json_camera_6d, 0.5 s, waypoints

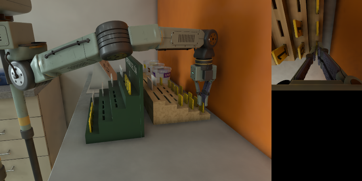R 268 43 815, 5 95 30, 99 -9 12, 4. Base. Camera 359, -4 -95 -30
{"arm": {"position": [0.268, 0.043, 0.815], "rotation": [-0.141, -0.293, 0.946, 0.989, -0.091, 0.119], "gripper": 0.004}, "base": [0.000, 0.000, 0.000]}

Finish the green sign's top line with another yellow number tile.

{"arm": {"position": [0.261, -0.019, 0.793], "rotation": [-0.123, -0.295, 0.948, 0.991, -0.088, 0.102], "gripper": 0.000}, "base": [0.000, 0.000, 0.000]}
